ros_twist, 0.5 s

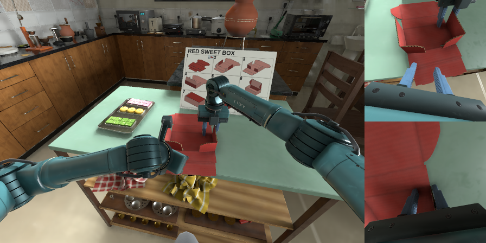R 610 -99 14, 3 2 -100, -2 -100 -2, 34. L 443 31 57, 62 -23 -75, -45 -89 -10, 42. Base. Camera 115 2 445, 80 2 -60, 2 -100 0

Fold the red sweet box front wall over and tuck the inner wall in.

right_twist: {linear: {x: 0.000, y: 0.000, z: 0.000}, angular: {x: 0.00, y: 0.00, z: 0.00}}
right_gripper: {position: 0.034}
left_twist: {linear: {x: -0.058, y: -0.022, z: -0.022}, angular: {x: 0.25, y: -0.19, z: -0.61}}
left_gripper: {position: 0.042}
cmd_vel: {linear: {x: 0.000, y: 0.000}, angular: {z: 0.000}}
